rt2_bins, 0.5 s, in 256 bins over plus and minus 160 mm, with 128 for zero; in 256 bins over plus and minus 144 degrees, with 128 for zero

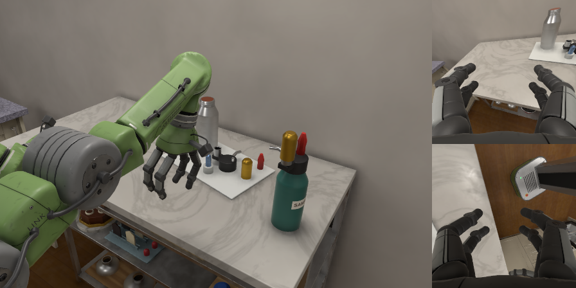R 528 -278 1098, -17 16 -97, -87 44 22, 65, tips 18 -44 147, 18 37 147, -18 37 147, -18 -37 146. L 626 27 1105, 95 2 -31, -5 -97 -23, 102, tips 18 60 147, 18 -58 148, -18 -58 148, -18 58 148. Base. Camera -58 -515 1556, 85 19 -49, 24 -97 2

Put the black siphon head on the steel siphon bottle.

0 147 183 110 134 126 145 129 128 127 128 128 139 130 128 139 130 128 118 130 113 124 104 121 117 113 32 128 128 128 128 128 128 128 128 128 128 128 128 128 128 128
